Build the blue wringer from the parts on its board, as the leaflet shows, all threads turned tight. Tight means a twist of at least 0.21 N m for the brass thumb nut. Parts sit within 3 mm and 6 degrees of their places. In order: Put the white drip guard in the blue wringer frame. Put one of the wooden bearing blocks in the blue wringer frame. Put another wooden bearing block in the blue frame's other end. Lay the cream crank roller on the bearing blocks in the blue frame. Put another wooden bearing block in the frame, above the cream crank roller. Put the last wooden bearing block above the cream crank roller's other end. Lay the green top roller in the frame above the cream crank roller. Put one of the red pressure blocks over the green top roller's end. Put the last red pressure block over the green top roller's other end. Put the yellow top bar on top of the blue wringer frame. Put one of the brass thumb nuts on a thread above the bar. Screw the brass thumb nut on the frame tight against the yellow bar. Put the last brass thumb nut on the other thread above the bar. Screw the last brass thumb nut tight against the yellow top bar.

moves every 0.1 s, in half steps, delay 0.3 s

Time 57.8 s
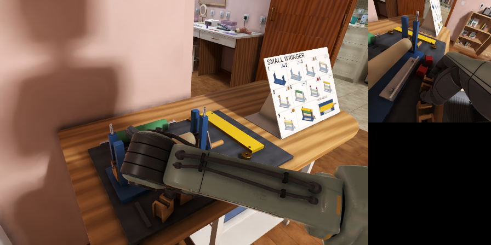C531 R501606350482594529586501552032t519521649i520591650m508553585r487548577e570546284

R506482502500476500500
R504494501502468501500
R504498501502466501500
R504498501502464501500
R504500501500464503500
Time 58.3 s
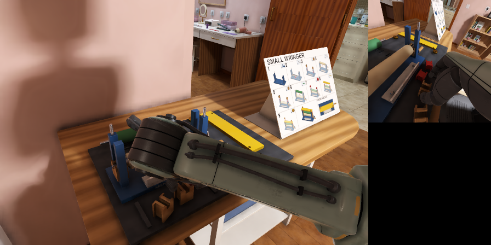C531 R502599351479594528580500560033t519520649i520593650m507552589r487548580e575547282

R504500501499464502500
R503500500500464500500
R504498501502464501500
R506500499500464503500
R504498501500464503500
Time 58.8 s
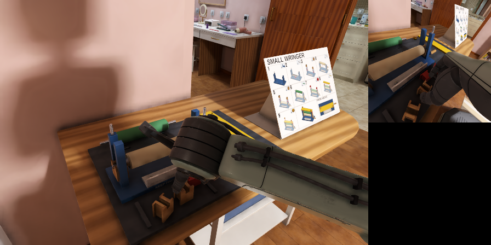C531 R502598351470594518556501583033t519520649i520593650m507552589r487548580e588549279

R503498500502464501500
R503500500502464501500
R504500501500464503500
R503498502500464503500
R503500502502464501500
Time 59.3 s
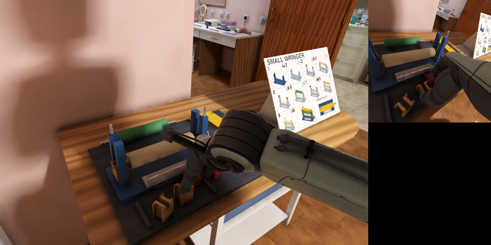C531 R502598351465593507524501597033t519520649i520593650m507552589r487548580e598550275

R502500501502466501500
R503500500500466503500
R503500500500464503500
R503500502502464501500
R503500502500466500500
